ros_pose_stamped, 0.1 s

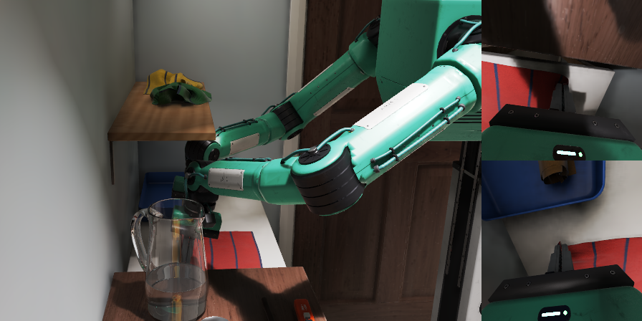R 639 -145 32, 21 -1 -98, -98 0 -21, 3. L 639 63 32, 21 0 -98, 98 0 21, 2. Base. Camera 639 1175 618, -10 -95 -30, -99 10 2
right_pose: {position: {x: 0.6392, y: -0.1451, z: 0.0320}, orientation: {x: -0.702, y: 0.704, z: -0.076, w: 0.072}}
right_gripper: {position: 0.0027}
left_pose: {position: {x: 0.6385, y: 0.0627, z: 0.0319}, orientation: {x: 0.702, y: 0.704, z: 0.075, w: 0.076}}
left_gripper: {position: 0.0022}
base: {forward: 0.0000, left: 0.0000, turn_left: 0.000}

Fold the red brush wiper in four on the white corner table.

right_pose: {position: {x: 0.6354, y: -0.1443, z: 0.0403}, orientation: {x: -0.702, y: 0.704, z: -0.080, w: 0.076}}
right_gripper: {position: 0.0037}
left_pose: {position: {x: 0.6358, y: 0.0632, z: 0.0399}, orientation: {x: 0.699, y: 0.706, z: 0.079, w: 0.080}}
left_gripper: {position: 0.0027}
base: {forward: 0.0000, left: -0.0001, turn_left: 0.000}
